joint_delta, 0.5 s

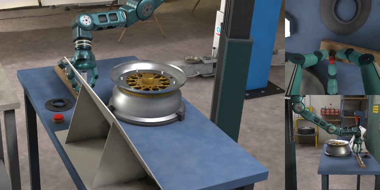R joints -39 50 41 36 -73 114, 493 415 51, 0 0 -100, 18 -98 0, 22, tips 0 -20 152, 17 10 152, -17 10 152. Torso joints 745. Base. Camera 264 2001 813, 1 -90 -44, -100 -3 4

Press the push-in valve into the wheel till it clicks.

R500502480504516487493t500505500i496498500m504498500 B500500500
